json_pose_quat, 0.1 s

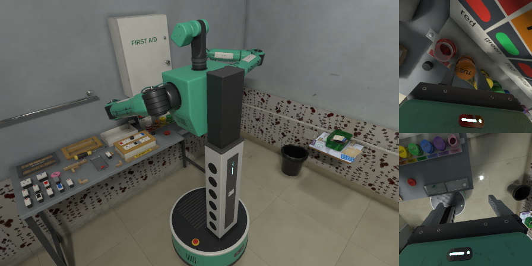R 404 -364 1074, 0 0 -100, -1 -100 0, 110. L 602 -18 812, 0 0 -100, 53 -85 0, 47. Base. Camera -738 708 1605, 64 -56 -53, -67 -74 -3
{"right": {"position": [0.404, -0.364, 1.074], "rotation": [0.001, 1.000, -0.004, 0.002], "gripper": 0.110}, "left": {"position": [0.602, -0.018, 0.812], "rotation": [0.001, 0.962, 0.274, 0.000], "gripper": 0.047}, "base": [0.000, 0.000, 0.000]}

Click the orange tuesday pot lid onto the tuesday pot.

{"right": {"position": [0.405, -0.364, 1.075]}, "left": {"position": [0.602, -0.017, 0.817], "rotation": [0.001, 0.962, 0.274, -0.001], "gripper": 0.038}}
